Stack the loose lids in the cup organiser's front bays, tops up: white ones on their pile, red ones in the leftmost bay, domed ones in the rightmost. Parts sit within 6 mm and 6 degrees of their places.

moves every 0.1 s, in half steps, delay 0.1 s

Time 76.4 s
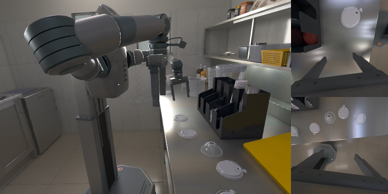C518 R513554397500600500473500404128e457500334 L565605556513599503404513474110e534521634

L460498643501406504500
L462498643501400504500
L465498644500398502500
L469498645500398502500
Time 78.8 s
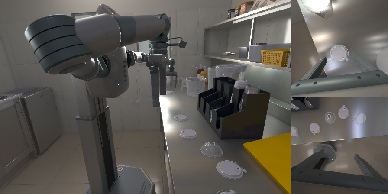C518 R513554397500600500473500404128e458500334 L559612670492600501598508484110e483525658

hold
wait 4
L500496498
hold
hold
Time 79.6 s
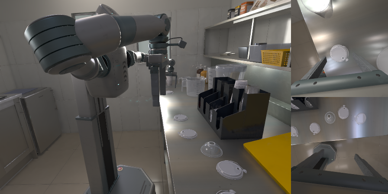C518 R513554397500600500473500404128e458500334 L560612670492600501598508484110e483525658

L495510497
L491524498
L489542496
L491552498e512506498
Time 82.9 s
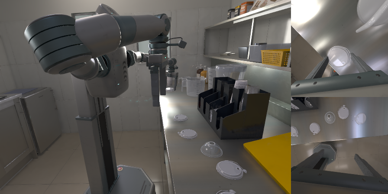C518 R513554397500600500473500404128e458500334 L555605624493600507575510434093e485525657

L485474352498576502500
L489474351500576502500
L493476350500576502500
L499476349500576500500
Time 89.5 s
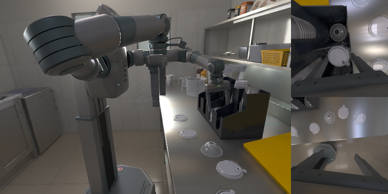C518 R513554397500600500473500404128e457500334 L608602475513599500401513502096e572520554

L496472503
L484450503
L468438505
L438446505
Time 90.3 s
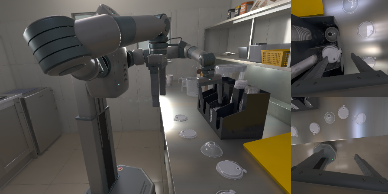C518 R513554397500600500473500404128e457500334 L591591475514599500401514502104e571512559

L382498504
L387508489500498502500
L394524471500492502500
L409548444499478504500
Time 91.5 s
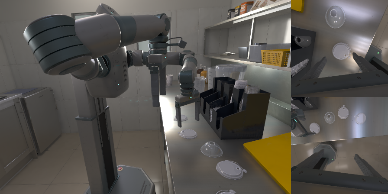C518 R513554397500600500473500404128e458500334 L556611451507600504409508459110e569526530

hold
hold
hold
L498510500
L498524500500498500500
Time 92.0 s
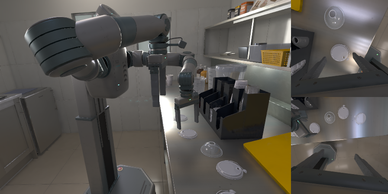C518 R513554397500600500473500404128e458501334 L556612450507600503409508458110e569527529

L498544500
L500554500
L498556502
L498548502
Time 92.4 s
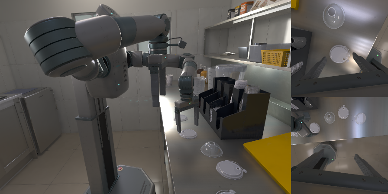C518 R513554397500600500473500404128e458501334 L556619450507600504410508458110e569532528

L498534502
L498524502
hold
hold
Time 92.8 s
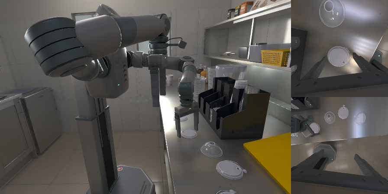C518 R513554397500600500473500404128e458501334 L556625450507600504410508458110e568535528

L498500502
hold
hold
L498498502500500500481
hold
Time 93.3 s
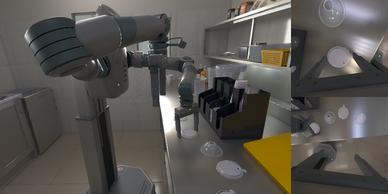C518 R513554397500600500473500404128e458501334 L556625450507600504410508458109e568536528

hold
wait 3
L498492502
L498480502e502484498
L501456506
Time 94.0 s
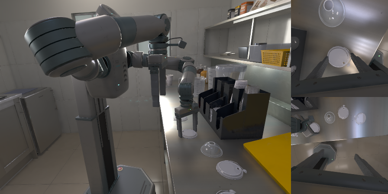C518 R513554397500600500473500404128e458501334 L555624450507600504410508458093e568535528

L508428509500504498500
L523406522500512498500
L545396540502520498500
L565396558502528498500
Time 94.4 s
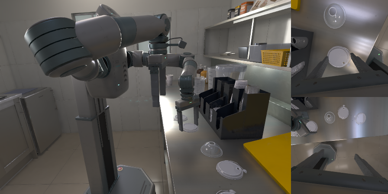C518 R513554397500600500473500404128e458501334 L559611452508600503408509463093e570526532

L578398572502532498500
L583402577502534498500
L588404578501534496500
L593408575501536496500
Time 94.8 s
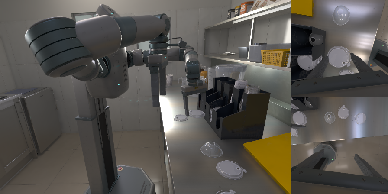C518 R513554397500600500473500404128e458501334 L572595464510599502403511480093e572515547

L602416567501536496500
L610432555501532496500
L615452541502524498500e497478533
L610470526500516498500
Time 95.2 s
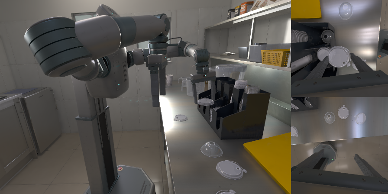C518 R513554397500600500473500404128e458501334 L590584473512599500401512499093e571509557

L597486514
L575494507500504498500
L552498503
L529498502
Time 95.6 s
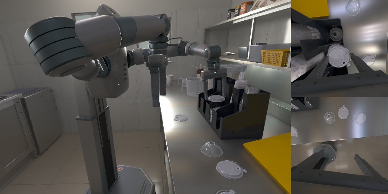C518 R513554397500600500473500404128e458501334 L604582475512599500401512502093e571509557

L515498501
L504498501
hold
hold
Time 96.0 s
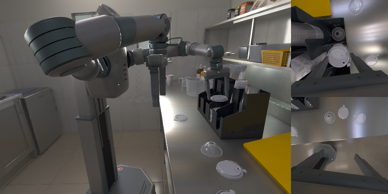C518 R513554397500600500473500404128e458501334 L606582475513599500401513502093e571509556

L500506502
L502516502
L507526503
L509534502
L508540500
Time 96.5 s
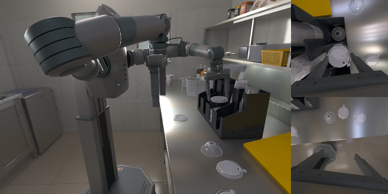C518 R513554397500600500473500404128e458501334 L607585475513599500401513502093e571511556

L506546501
L504552501
L505552503
L503546504
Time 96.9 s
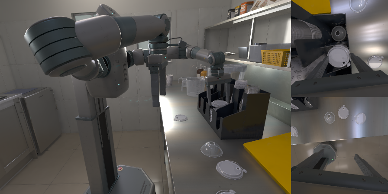C518 R513554397500600500473500404128e458501334 L608593474513599500401513502093e572516555

L501538504
L500526502
L498516502
L498508502
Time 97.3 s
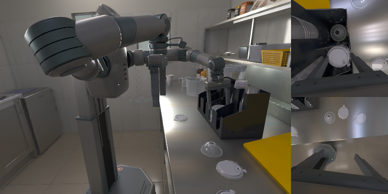C518 R513554397500600500473500404128e458501334 L609599475513599500401513502093e572519554

L498502502500500500503
hold
hold
hold
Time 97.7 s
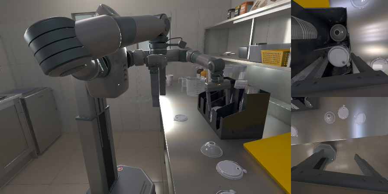C518 R513554397500600500473500404128e458501334 L608600475513599500401513502096e572520554

L498488502
L495474503
L484452503
L470438504
L442446504
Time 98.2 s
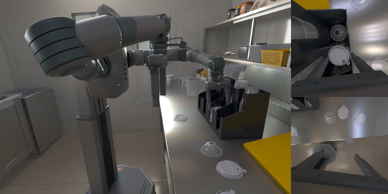C518 R513554397500600500473500404128e458501334 L607596475513599500401513502096e572516556

L417462505
L397482505e497478517
L391488506500500500514
L387494507
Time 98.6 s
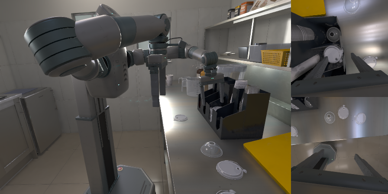C518 R513554397500600500473500404128e458501334 L594590475514599500401514502097e571512559

L388496509
L397500513
L408508521500496502500
L427518532500482502500
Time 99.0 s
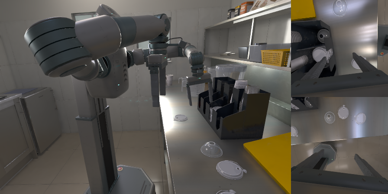C518 R513554397500600500473500404128e458501334 L577589476514599500401514502110e571511561

L443528540501464504500
L457534548499442504500
L466538552499424504500
L469540556499412504500e499526525
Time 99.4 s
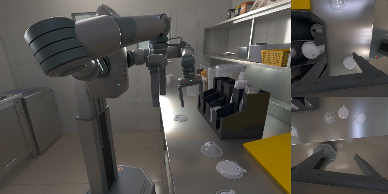C518 R513554397500600500473500404128e458501334 L568594482512599502403513480110e571514564

L471542557499406504500e498526529
L471542557498404502500
L469542556498404502500
L471540555498406502500
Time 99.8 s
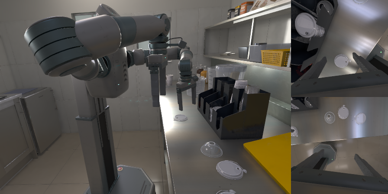C518 R513554397500600500473500404128e458501334 L563601491508599507426510434110e570519569

L471540555496408503500
L472540553496422501500
L473538548498438500500
L478530539500460500500
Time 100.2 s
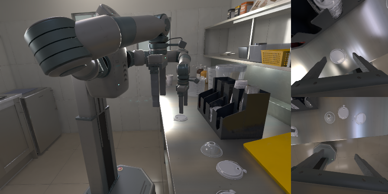C518 R513554397500600500473500404128e458501334 L558608499503600508466508406110e569525577

L484522530
hold
hold
hold
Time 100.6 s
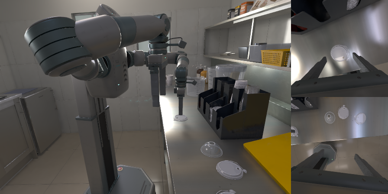C518 R513554397500600500473500404128e458501334 L556611504502600508478508403110e568527580

hold
L498512502e500504502
L498526502500498500500e500514500
L498544502e500526498
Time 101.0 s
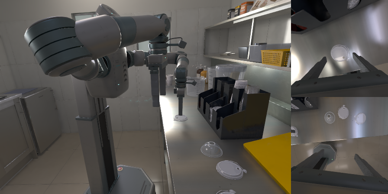C518 R513554397500600500473500404128e458500334 L556613504502600508478509403110e568528580

L498556502e499536494
L498556500e499534496
L498548502e499528494
L498536502
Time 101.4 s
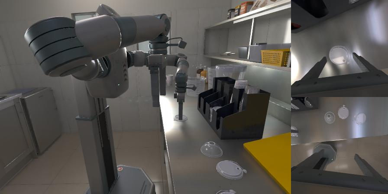C518 R513554397500600500473500404128e458501334 L556622504501600509479509403110e568533579

L498524500
hold
hold
hold
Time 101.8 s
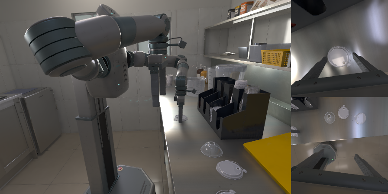C518 R513554397500600500473500404128e458501334 L556625504502600508479508403110e568535579

L498500502500498500481
hold
L498500502500500500500
hold
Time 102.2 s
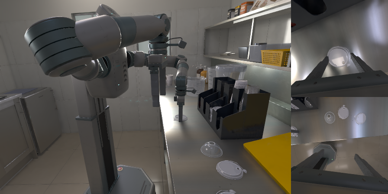C518 R513554397500600500473500404128e458501334 L556625504502600508479508403093e568535579

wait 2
L498498502
L498486502
L500470500
L505440495500510500500
L516414487500524500500
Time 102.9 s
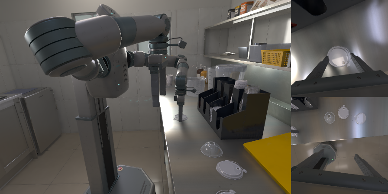C518 R513554397500600500473500404128e458501334 L556623504502600508479508403093e568533579

L534398468502550500500
L553396450502572500500e513424456
L570400432504588497500e513424444
Re502500502 L577404427504596497500e512430440
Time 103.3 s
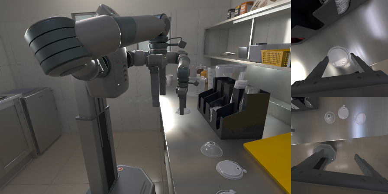C518 R513554397500600500473500404128e458501334 L562607498504600508452509413093e570521574

L580408422504602497500e508440439
L584408421502604498500e505442444
L591416426501604496500e503456446
L598424432501600496500e501466457
